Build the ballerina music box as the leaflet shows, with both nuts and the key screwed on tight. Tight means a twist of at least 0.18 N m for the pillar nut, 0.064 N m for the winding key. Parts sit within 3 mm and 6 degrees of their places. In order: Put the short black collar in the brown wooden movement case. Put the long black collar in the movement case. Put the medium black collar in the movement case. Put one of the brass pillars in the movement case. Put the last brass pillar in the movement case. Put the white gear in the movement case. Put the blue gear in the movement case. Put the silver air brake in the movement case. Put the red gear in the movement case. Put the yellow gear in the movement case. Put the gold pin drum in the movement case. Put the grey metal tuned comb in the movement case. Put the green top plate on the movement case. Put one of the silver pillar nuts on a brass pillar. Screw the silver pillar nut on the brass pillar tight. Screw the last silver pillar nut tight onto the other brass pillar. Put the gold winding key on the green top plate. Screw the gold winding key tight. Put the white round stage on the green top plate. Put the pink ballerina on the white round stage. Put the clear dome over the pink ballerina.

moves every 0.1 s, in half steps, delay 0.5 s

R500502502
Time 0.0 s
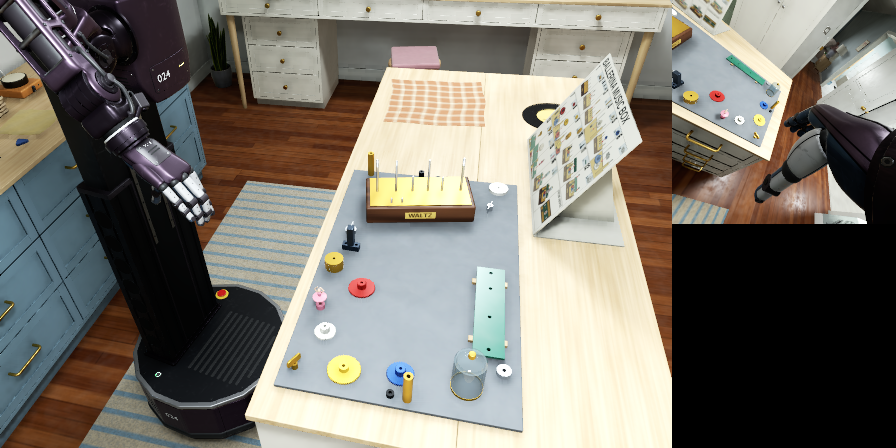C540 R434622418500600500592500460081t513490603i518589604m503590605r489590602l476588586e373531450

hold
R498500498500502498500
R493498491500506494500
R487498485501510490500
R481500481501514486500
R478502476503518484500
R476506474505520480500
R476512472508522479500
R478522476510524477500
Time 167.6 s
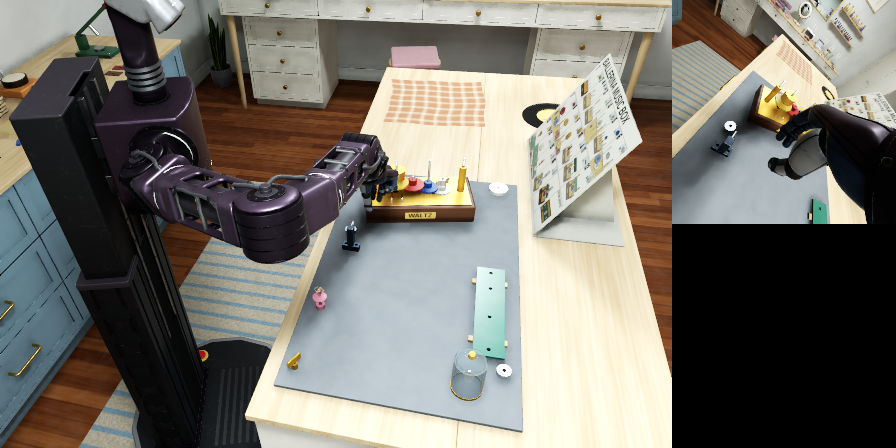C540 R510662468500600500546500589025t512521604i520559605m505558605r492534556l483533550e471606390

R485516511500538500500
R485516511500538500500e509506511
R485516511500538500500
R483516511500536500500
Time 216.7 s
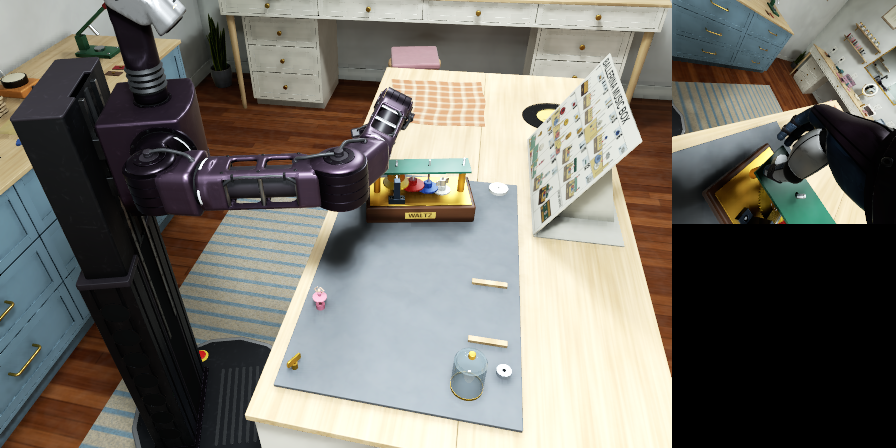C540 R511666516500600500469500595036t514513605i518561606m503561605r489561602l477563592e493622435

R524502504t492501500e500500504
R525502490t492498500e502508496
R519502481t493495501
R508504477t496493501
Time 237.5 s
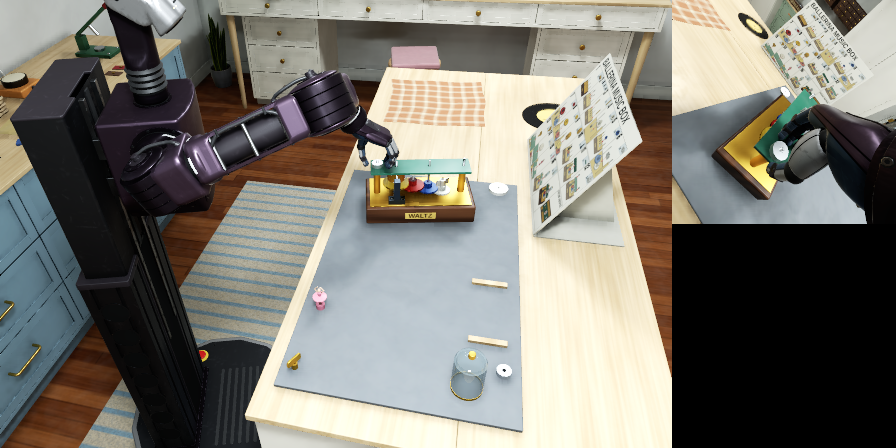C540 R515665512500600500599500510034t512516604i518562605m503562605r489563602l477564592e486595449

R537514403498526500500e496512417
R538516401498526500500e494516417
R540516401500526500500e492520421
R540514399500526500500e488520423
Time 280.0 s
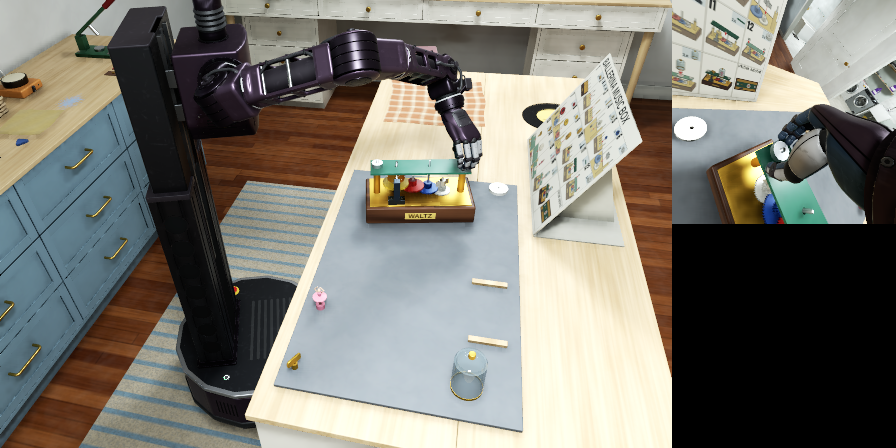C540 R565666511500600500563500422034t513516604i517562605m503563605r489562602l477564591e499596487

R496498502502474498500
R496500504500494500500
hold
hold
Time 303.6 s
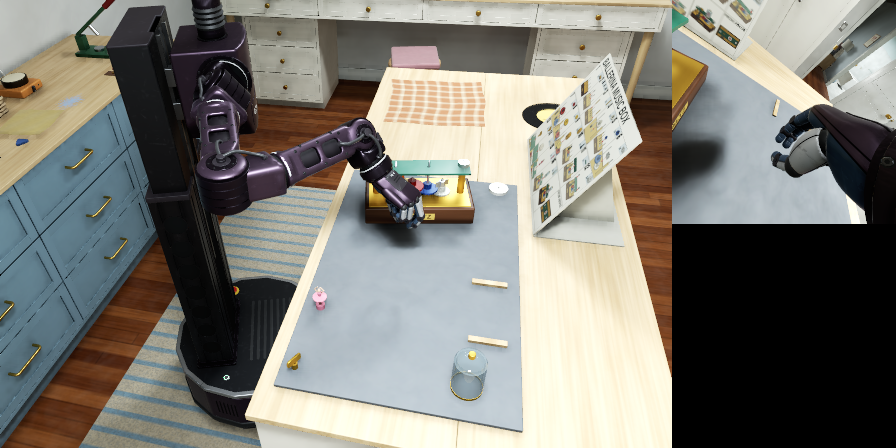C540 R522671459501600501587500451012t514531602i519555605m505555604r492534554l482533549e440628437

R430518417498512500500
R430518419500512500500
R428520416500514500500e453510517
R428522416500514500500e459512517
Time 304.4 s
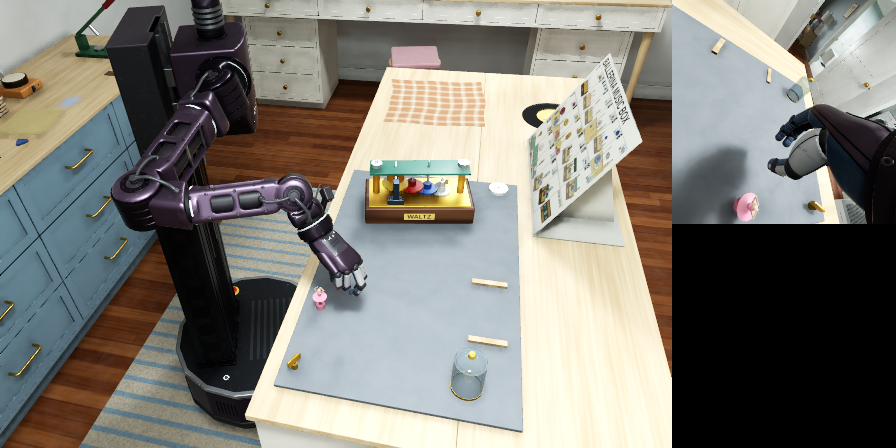C540 R493679422500600501577500436025t512521605i520558606m505558605r492534555l482533550e405635442

R456516451500508500500e500500500
R470510468498506500500e506500496
R485504487
hold
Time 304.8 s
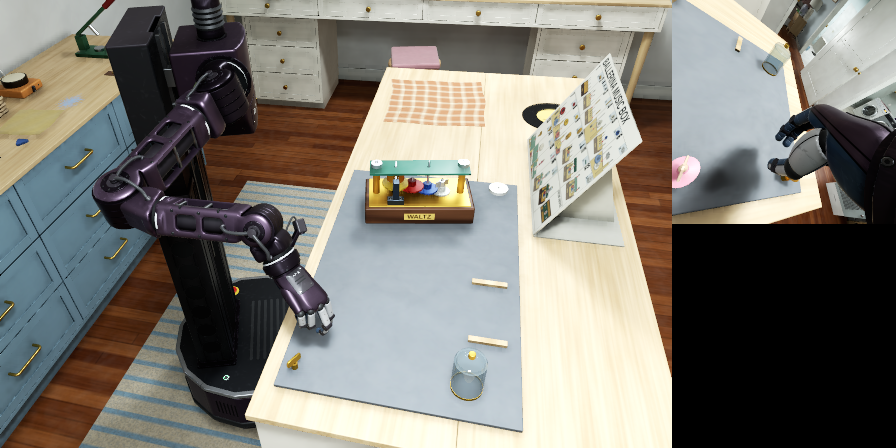C540 R479683405500600500571500429025t512521605i520558606m505558605r492534555l482533550e396637446

R498500504
hold
hold
hold
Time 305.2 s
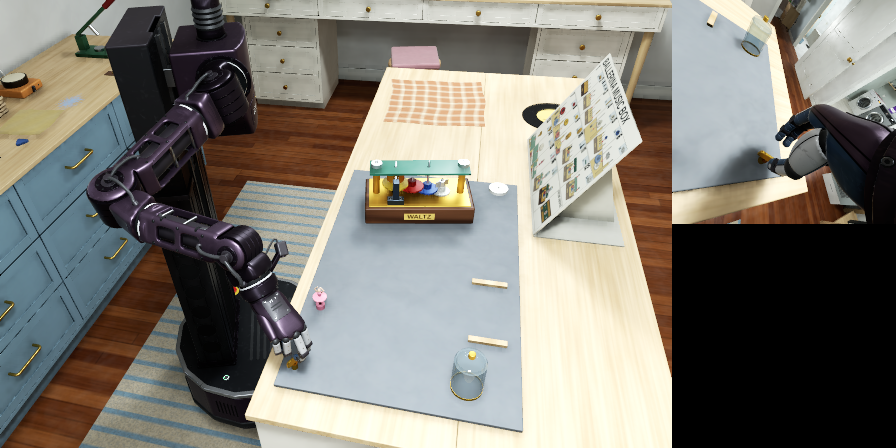C540 R472685397500600500568500426025t512521605i520558606m505558605r492534555l482533550e395637447

hold
R500500504
hold
hold
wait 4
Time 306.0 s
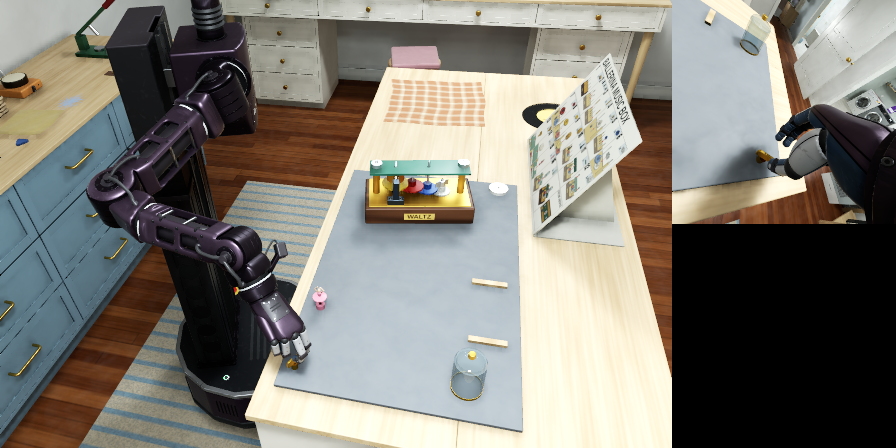C540 R472685397500600500568500426025t512521605i520558606m505558605r492534555l482533550e395637447

R498518504500492500500
R496534504500484500500
R496540504500488500500
R498536504500494500500
R498522504
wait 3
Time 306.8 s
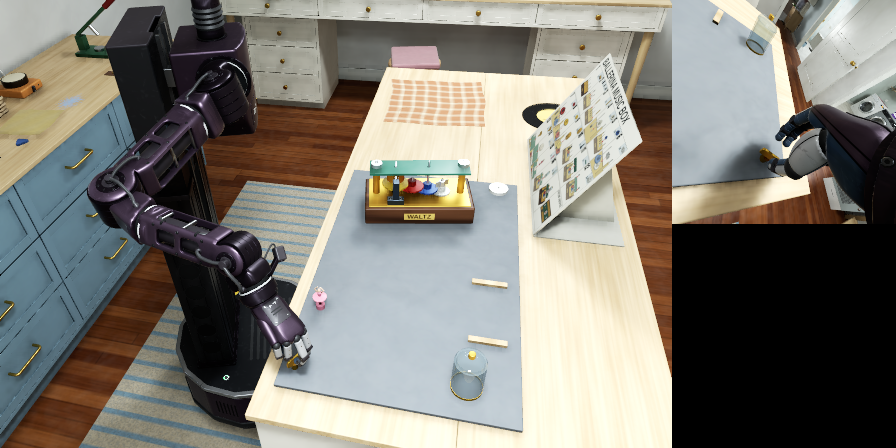C540 R472690397500600500572500431025t512521605i520558606m505558605r492534555l482533550e395638447

Rt500506500i500494500m500495500
hold
Rt500506500i500494500m500495500
Rt500506500i500494500m500495500
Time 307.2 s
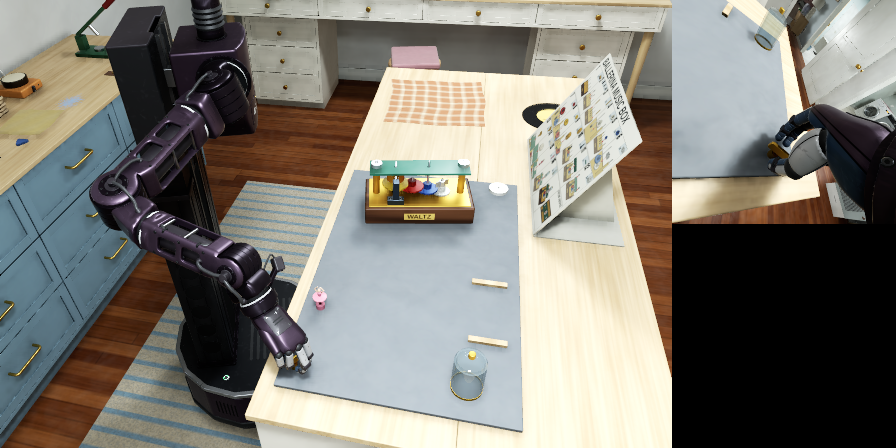C540 R472693397500600500574500432025t512521605i520558606m505558605r492534555l482533550e395639447

Rt500505500i500494500m500495500
Rt500505500i500493500m500495500
Rt500506500i500493500m500495500
Rt500506500m500495500
Rt500503499i499497499m500499499
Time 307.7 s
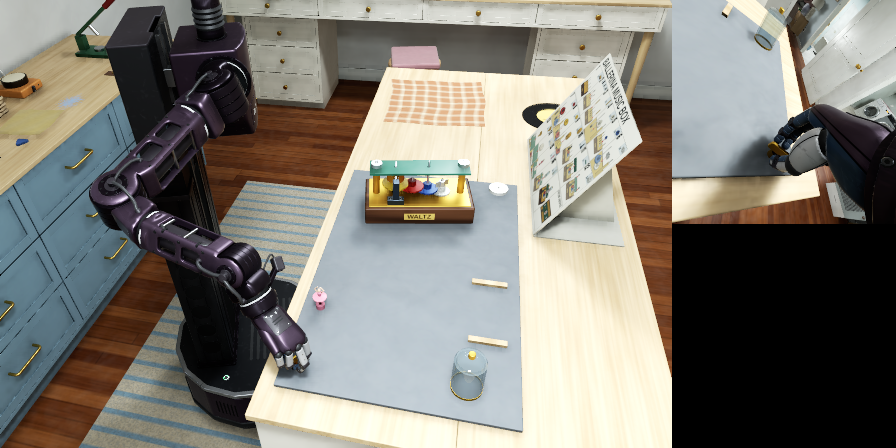C540 R472693397500600500573500432013t512527605i520552606m505553605r492534555l482533550e395639447

Rt501508497i498495498m499497498
Rt502514494i498493497m499495497r500500497l501500498
Rt502517493i498491497m499493497
Rm500492496
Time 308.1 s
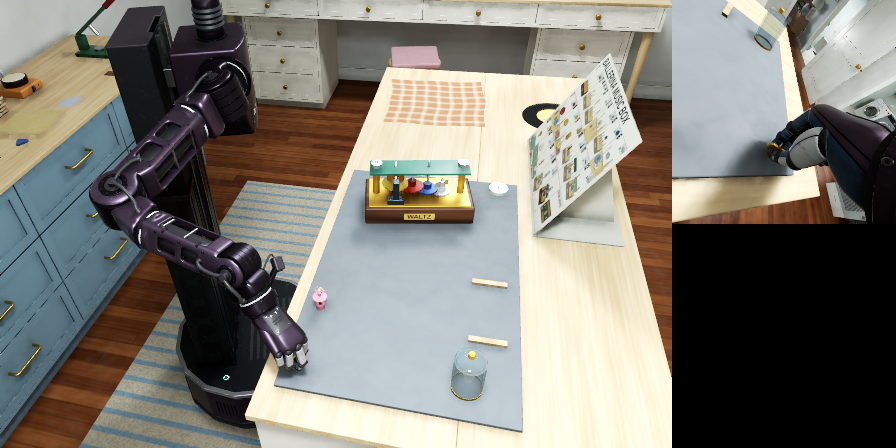C540 R472693397500600500573500432002t512532605i521545606m506547606r492534555l482533550e395639447

R498498504i497491496r500500498l500500498
R500478504r500500498
R503458512r500500498l500500498e511490493
R515450541500494500500e506490494
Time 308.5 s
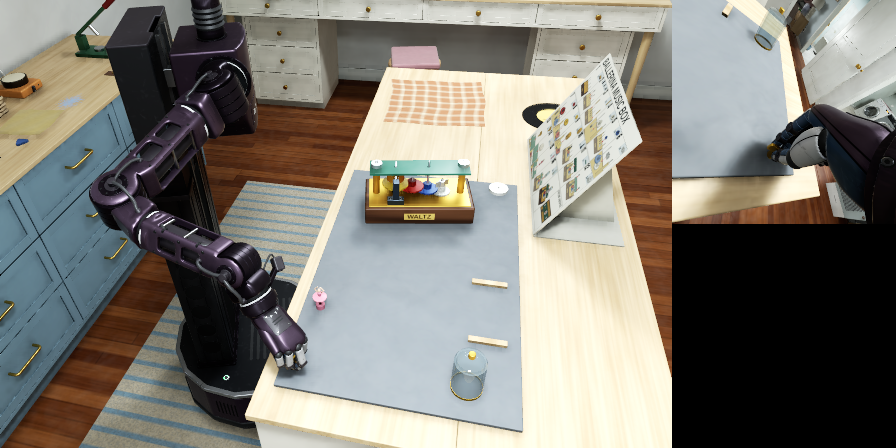C540 R472693397500600500573500432000t512533605i521544606m505547605r492534554l482533549e395639447

R529452572500488498500t503515494r499500498l500501498e506490494
R539456591498484498500e509488493
R543458597498482498500e517490489
R545462602500482500500r500501498l500501498e527492484
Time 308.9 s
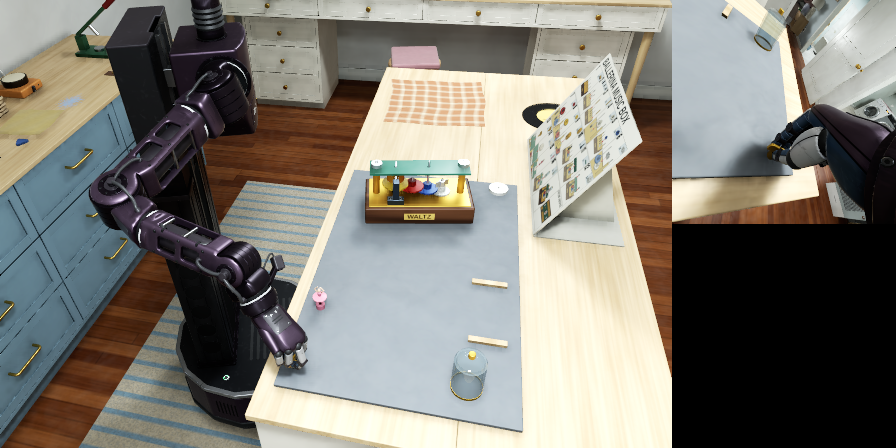C540 R473690398500600500573500432000t512534605i521544606m506547605r492534551l482533547e395638447

R543466601500482500500e536492481
R545470602500480498500e540492479
R544474604500480498500e550490476
R544478604500482498500e558492474
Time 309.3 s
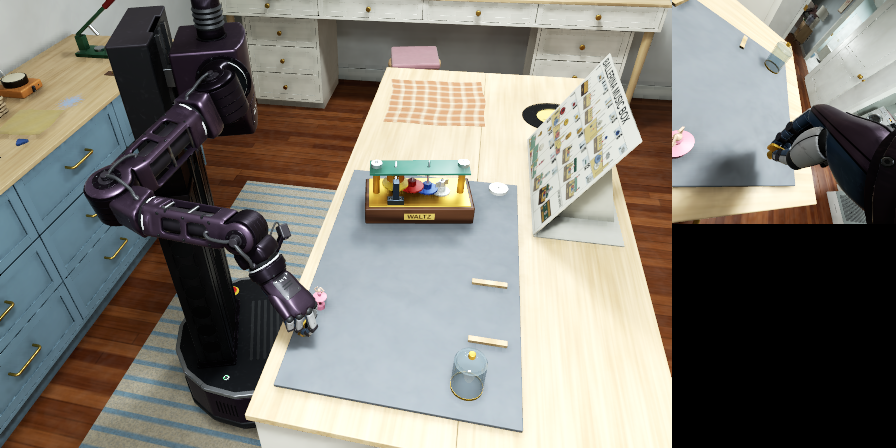C540 R479681412501600499579498439000t512534605i521544606m506547605r491534549l482534545e394636447

R546478606500482498500i497492497r500501500e566484471
R546476604500480498500e578470472
R544478606500480498500e582464472
R544478604500482498500e590462475
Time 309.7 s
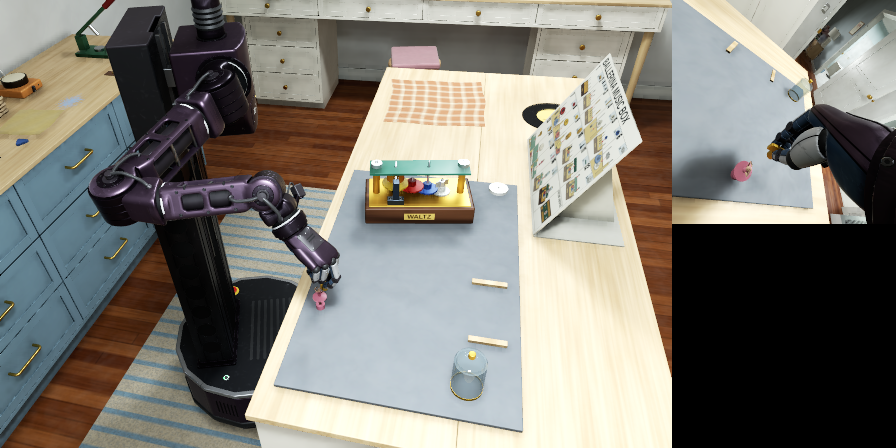C540 R489673433502600498586497450000t512534605i521544606m506547605r492535547l482535543e399635444

R544480604500482498500
R544478604500482498500
R544476604500482498500
R544476604500482498500
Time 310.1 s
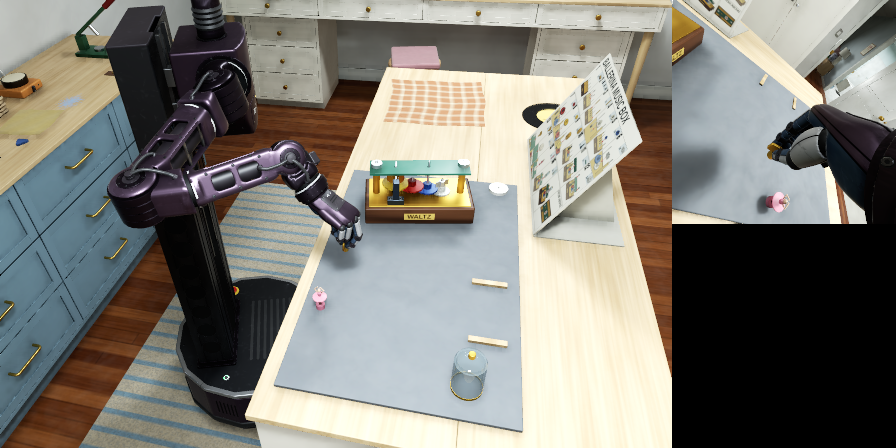C540 R499668454503600498592496462000t512534604i520544606m506547605r492536547l482535543e413630439

R544478604500480498500
R544478606500480498500e612474528
R542478605500482498500e606460536
R541478599500484496500e591448541
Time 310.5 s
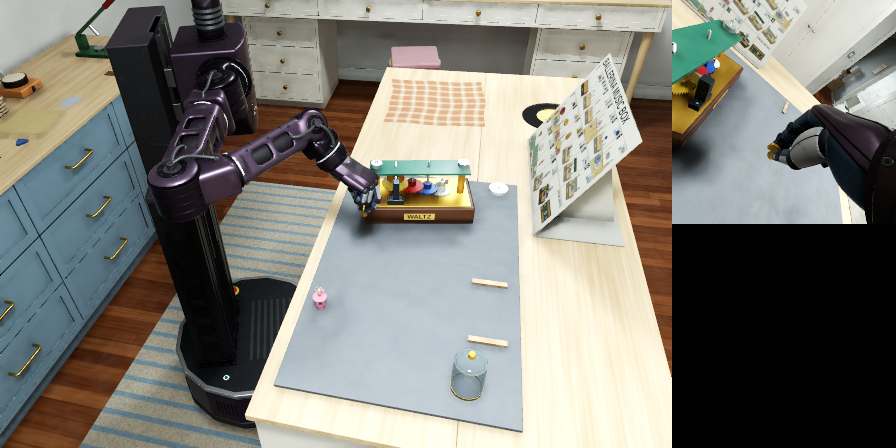C540 R509664475505600498596495474000t512534604i520544606m506547605r492536547l482535543e436625436

R536482587500484496500e571444543
R522500558500490498500e542460529
R508518529500494500500e517482515
R499518512
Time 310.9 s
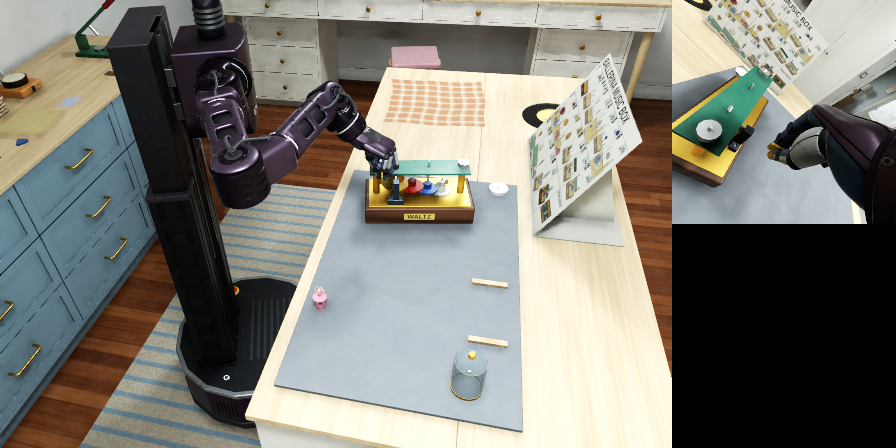C540 R519659496506600499599494487000t512534604i520544606m506547605r492536547l482535543e462619442

R498508504
hold
hold
hold
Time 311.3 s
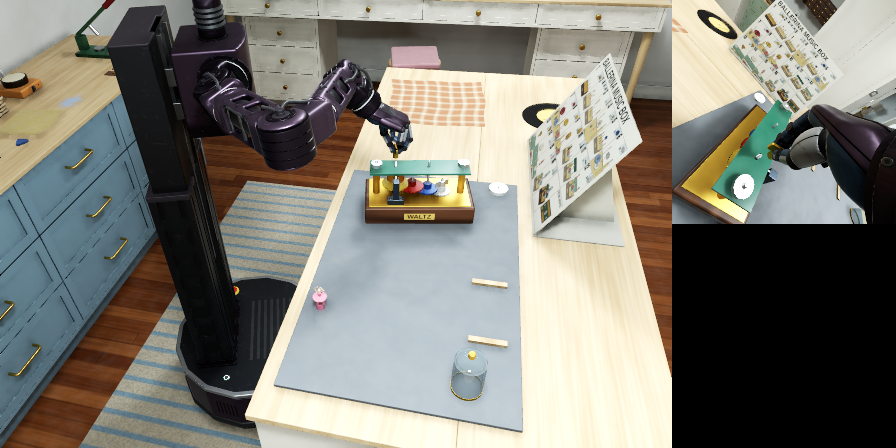C540 R526657511508600499600492496000t512534604i520544606m506547605r492536547l482535543e473610450

hold
hold
hold
R498504504
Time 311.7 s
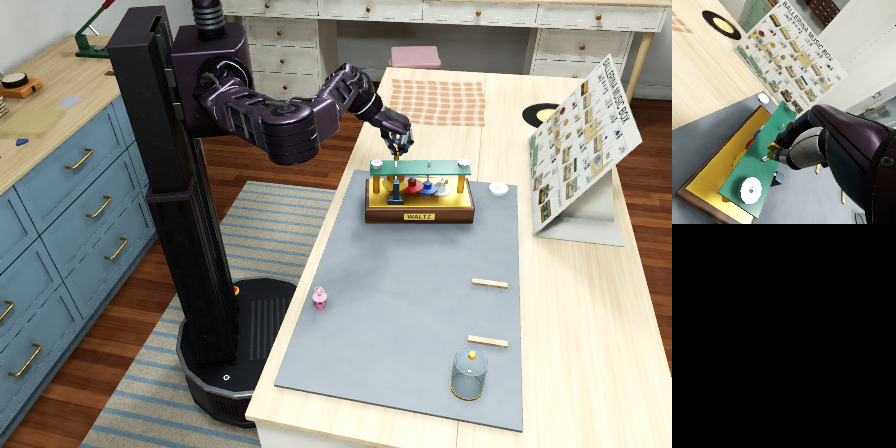C540 R526658511508600500600492497000t512534604i520544606m506547605r492536547l482535543e474610450

R496506502502500500500
R496508502504500500500
R496510502
R498512504
R498512504
R498512504
R496514504
R496514504
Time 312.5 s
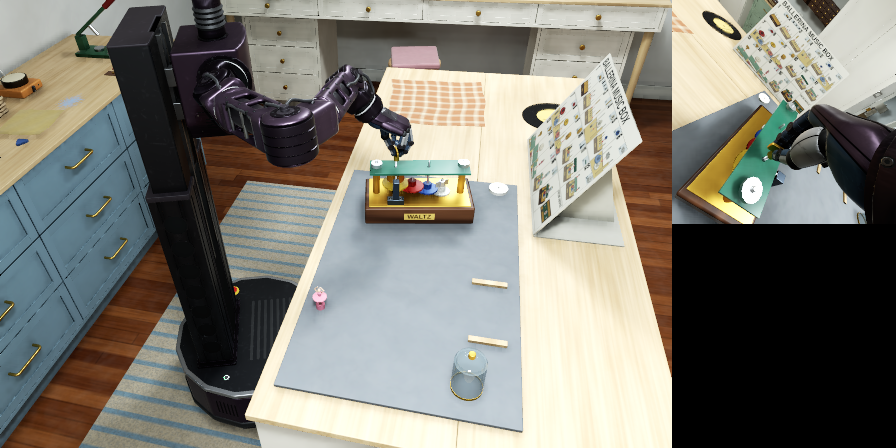C540 R526660511507600501600493497000t512534604i520544606m506547605r492536547l482535543e473611449

R496510504
R498500504
hold
hold
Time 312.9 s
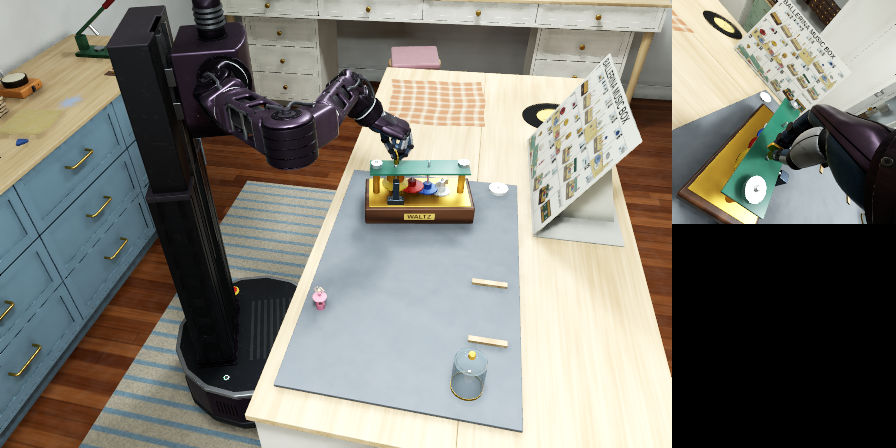C540 R526662511507600501600493497000t512534604i520544606m506546605r492536547l482535543e473612449

hold
hold
Rt504515494i499493497
Rt504514495
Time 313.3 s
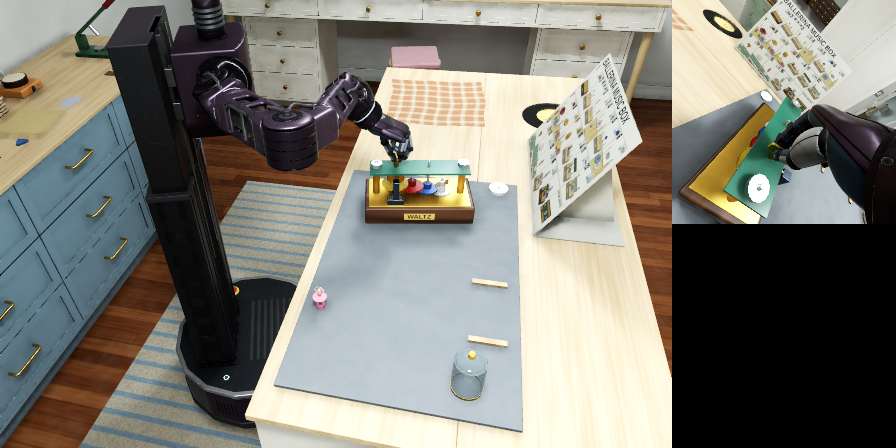C540 R526663511507600501600493497000t512534604i520544606m506546605r492536547l482535543e473612449

Rt502506498i499497499m499497498
Rt499500500i499500500m500501500
Rt500498500i500502500m500503500
Rt500496500i500504500m501504500
Rt501488499i500514499m500512500r500499502l500500501
Rt501484499i500514500m500513500r500499503l500498505
Rt500489500i500512500m499509500l500499503
Rt500495500r500499505l501498503
Rl501499502
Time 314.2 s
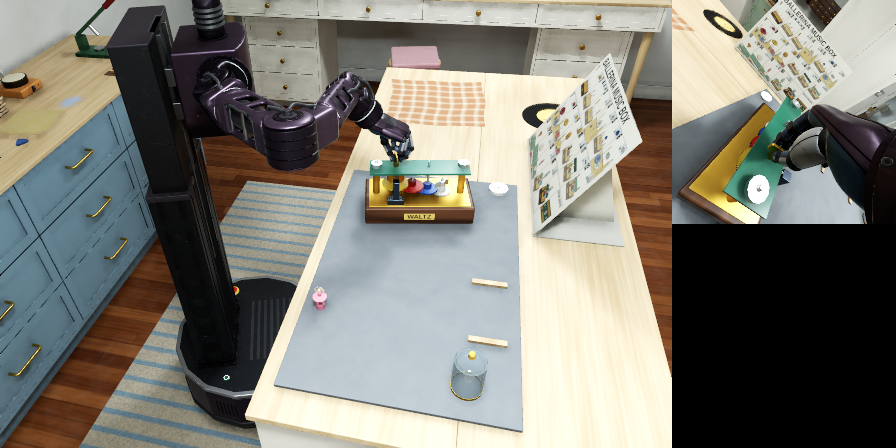C540 R526663511507600501600493497005t512531605i520546606m506549605r492536547l482535543e474612449

Rr500500504l501499502
R500502502498500506500r500500502
R504500502497500514500l500500501
R506498502499500514500r500500501l500500501
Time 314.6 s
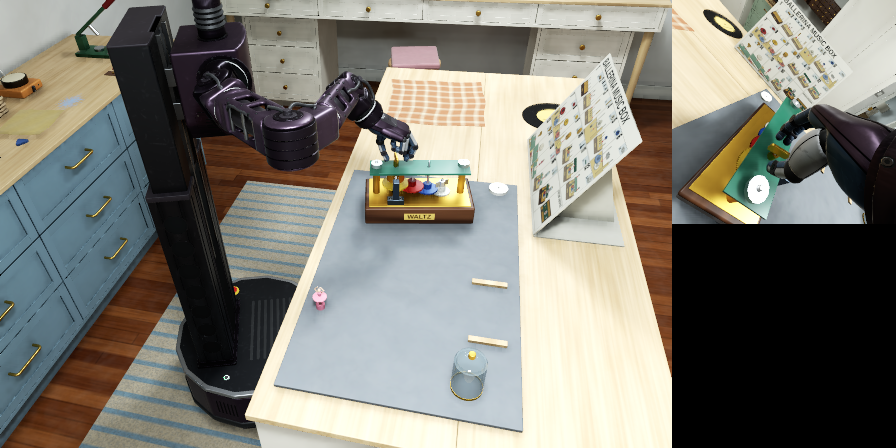C540 R526663511507600501600493497032t512517604i520561606m505561605r492534551l482533547e473612449

R506498502500500506500
R504500502
R504500502l500501501
R505500512500498500500
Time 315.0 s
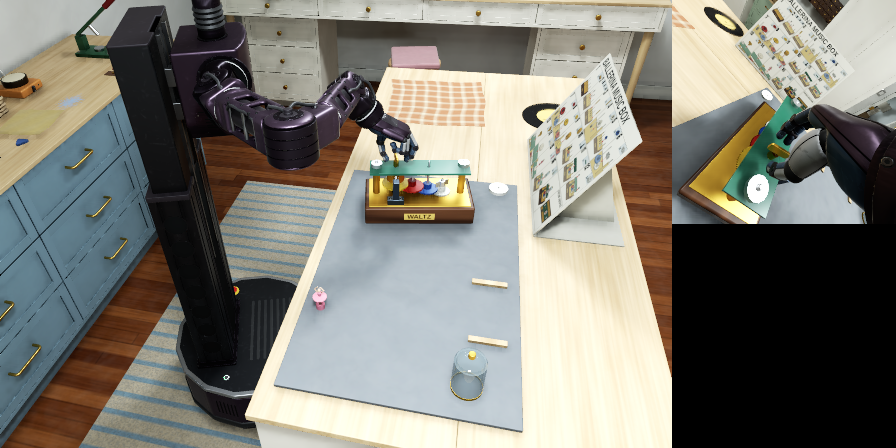C540 R527663511503600500600497497033t512517604i520562606m505561605r492534555l482532549e474611450

R506500525500492500500
R512502527500488500500
R520502522500488500500
R523502510500488500500
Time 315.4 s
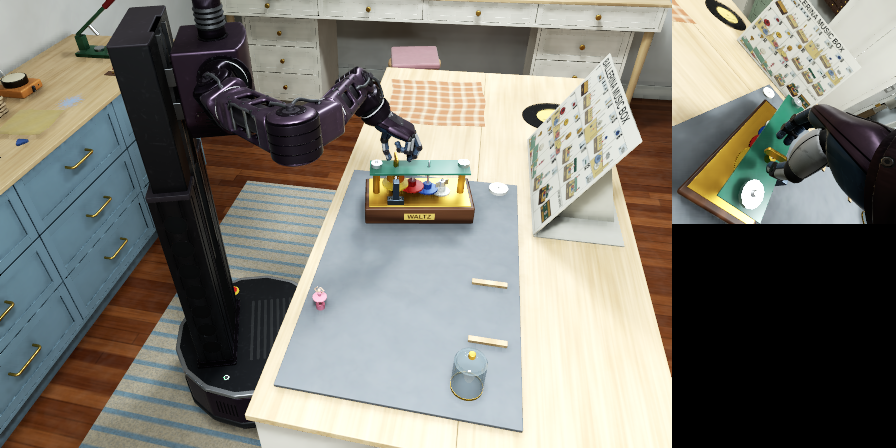C540 R528662511500600500600500497033t512517604i520562606m505561605r492534556l482532550e475611451

R526502500500488500500t501502500
R519500487500488498500t501503500
R510500479500488498500
R498502476500488498500t499503500
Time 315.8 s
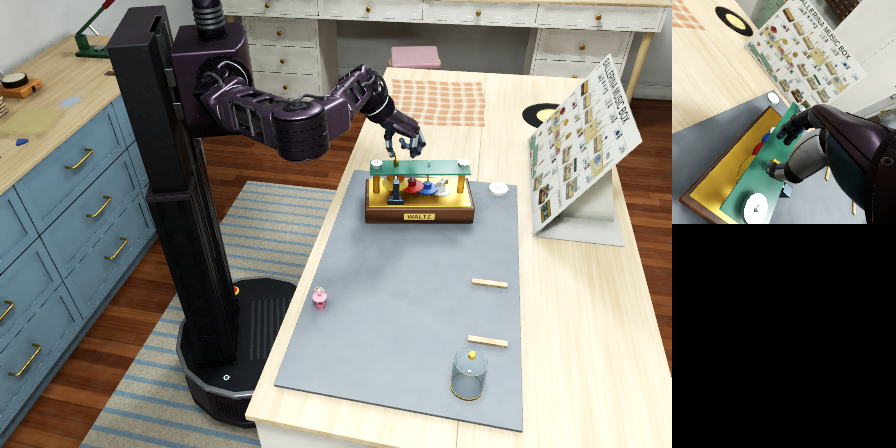C540 R531662515500600500600500504034t512515604i520562606m505561605r492534556l482533550e478610453

R486502479500488500500
R475502486500488500500
R468502496498488500500t497499500
R467502508498488500500
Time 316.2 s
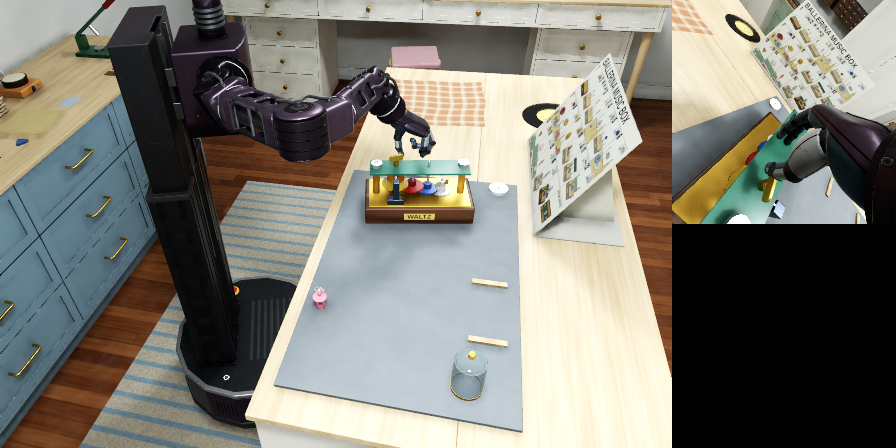C540 R536662513500600500599500513033t514516605i520562606m505561605r492534556l482533550e477611452

R470502520500488500500t498496500
R480500531500488500500
R489500535500488500500t501496500e511490509
R503502536500488500500e517484513
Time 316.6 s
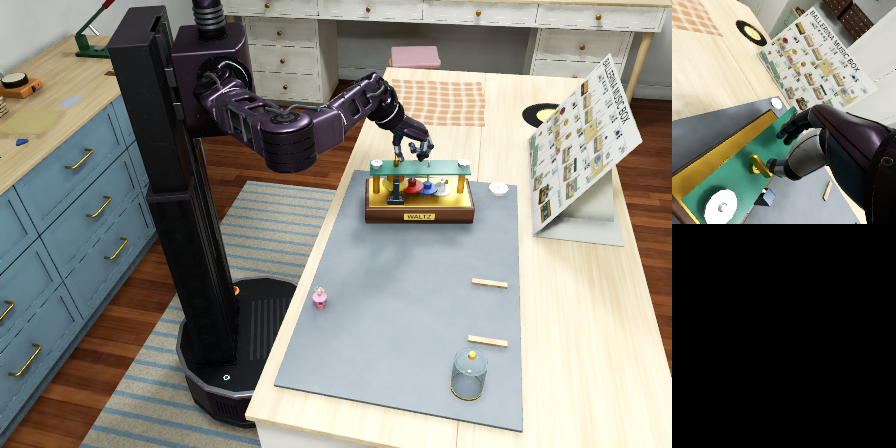C540 R532662509500600500598500521029t513521604i520562606m505561605r492534556l482533550e471613448

R514502529500488500500t504499500e519490515
R523502518500488500500e513498509
R526502506500488500500t503502500
R523502494500488500500t502503500
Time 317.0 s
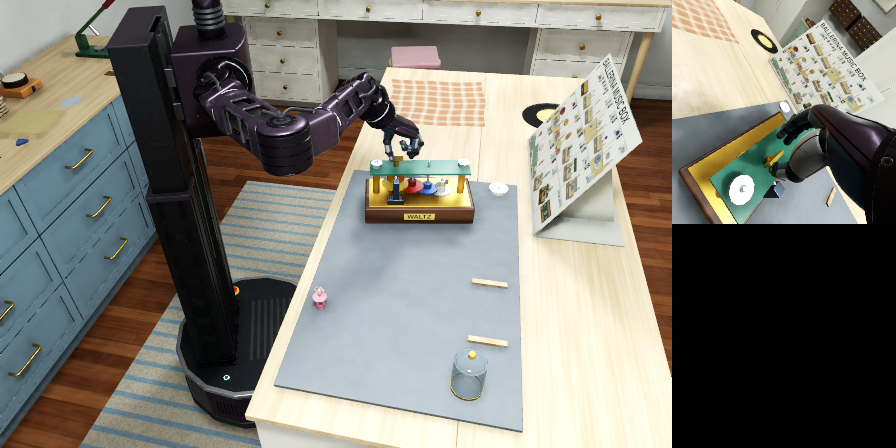C540 R528662513500600500595500530033t509516604i520562606m505561605r492534556l482533550e472612448

R515500483500488500500t501504500
R504500476500488500500t500504500
R492500475500490498500t498504500
R479502480500488500500
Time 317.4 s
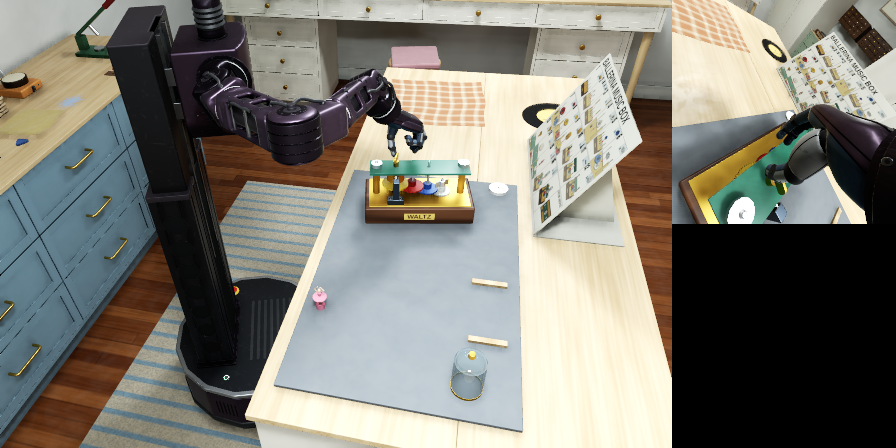C540 R533662517500600500593500538036t513513604i520562606m505561605r492534556l482533550e476611451

R471502488500488500500t496500500
R468502502500488500500t497498501
R467502514500488500500t498496501
R472502526500488500500t499495501
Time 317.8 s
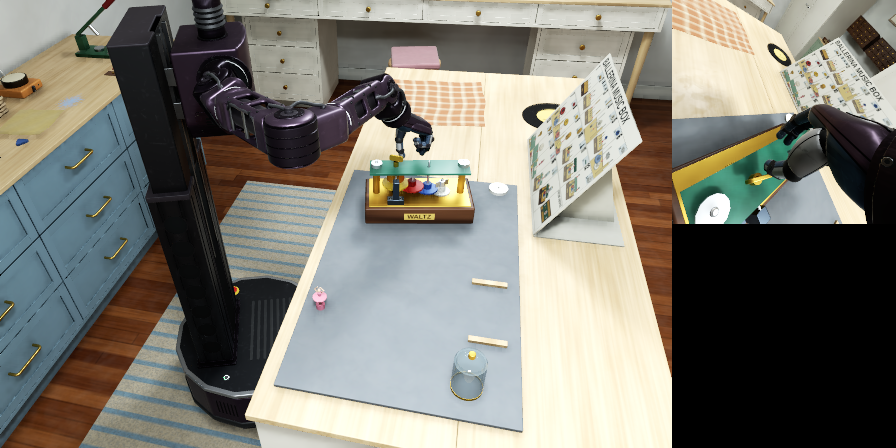C540 R535662513500600500589500546031t516519604i520562606m505561605r492534556l482533550e473612449

R482502533500488500500t501495500
R493502536500488500500
R505502535500488500500t504499500
R518502525500488500500
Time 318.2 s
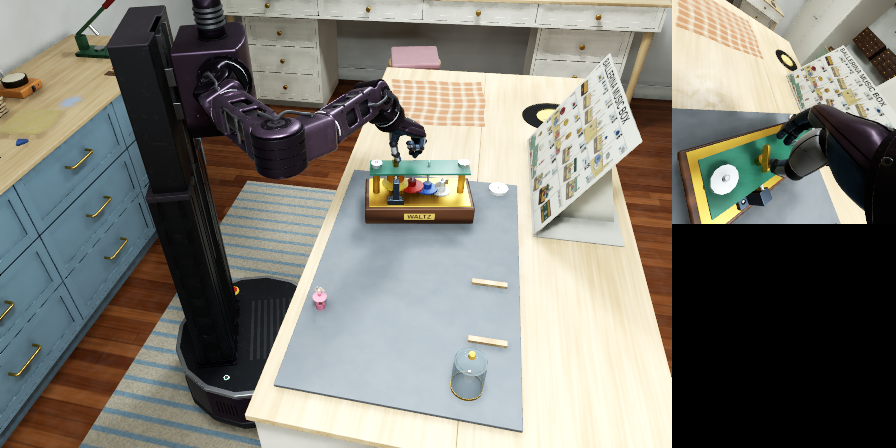C540 R529662511500600500585500553029t511520605i520562606m505561605r492534556l482533550e468614446

R525502514500488500500t503503500
R524502500500488500500t502504499
R519502487500488500500t501505499
R509500481500488500500
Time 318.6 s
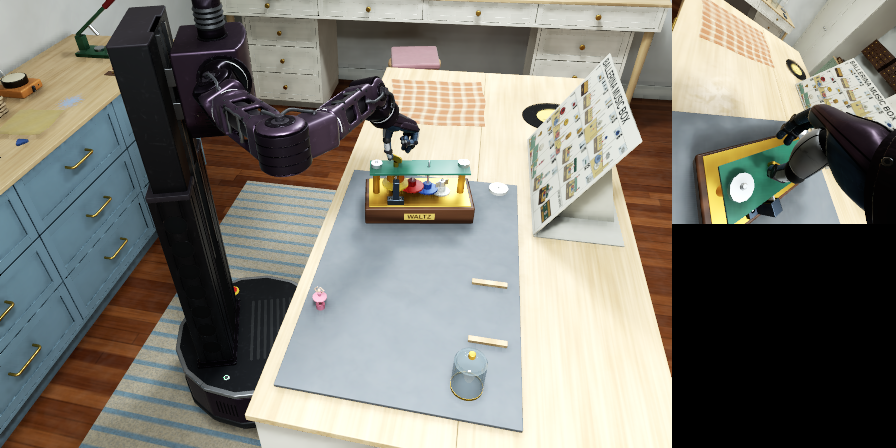C540 R528662517500600500580500560036t511513605i520562606m505561605r492534556l482533550e472613448

R500500476500488500500t498503500
R486502477500488500500t497501500
R475502482498488500500
R469502492498488500500t497497500
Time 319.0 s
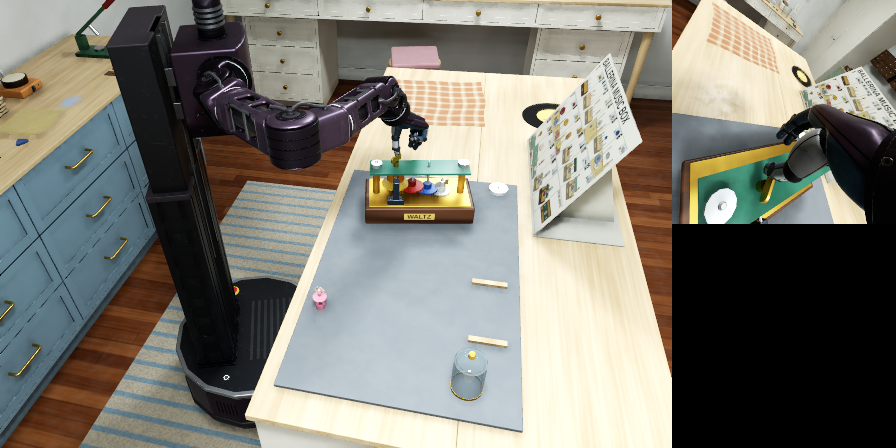C540 R533662518500600500574500567033t515516604i520562606m505561605r492534556l482533550e475613450

R466502503500488500500t498496501
R469502518500488500500t499495501e494496498
R476502528500490500500t501495501
R484500525500492500500
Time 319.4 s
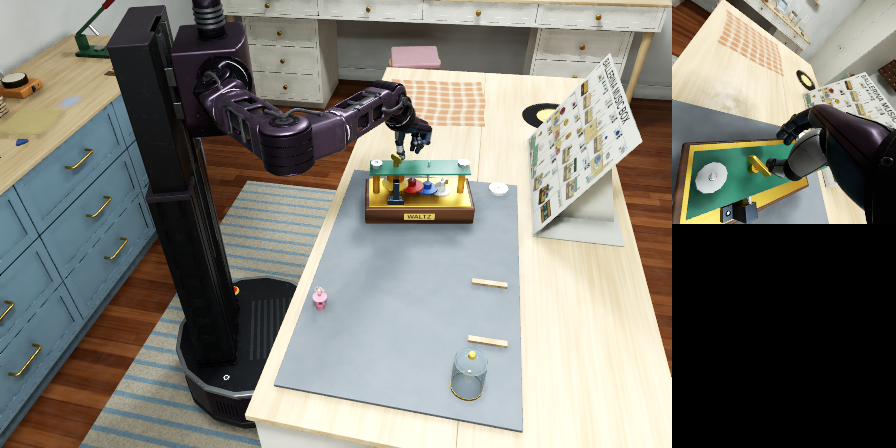C540 R532662513500600500568500574028t514521604i520562606m505561605r492534556l482533550e471614447

Rt504499500
R496504494t504501500
R498510474t503502500
R496510472t501503500
